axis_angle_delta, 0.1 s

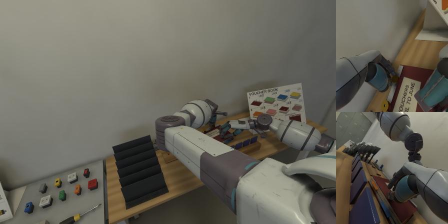R 732 -26 66, 24 53 -82, 34 74 58, 6, tips 23 45 153, 33 71 155, 9 72 154. L 864 2 67, 1 2 -100, -87 49 0, 0, tips 12 -54 148, 34 -75 156, 9 -70 152. Base. Camera 10 429 822, 83 -11 -55, -20 -97 -10

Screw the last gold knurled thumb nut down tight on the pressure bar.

right position: 0.1 0.2 -0.8; rotation: -0.08 -1.00 0.02 0.3; gripper: 1.7; thumb: -0.4 -1.2 0.3; index: 0.1 0.0 0.1; middle: 0.0 0.0 0.0
left position: 0.0 -0.1 0.3; rotation: -0.11 0.84 -0.53 0.9; gripper: 3.4; thumb: 0.6 2.7 0.6; index: 0.0 -1.4 -0.1; middle: 0.0 -1.4 0.2
base: 0.0 0.0 0.0
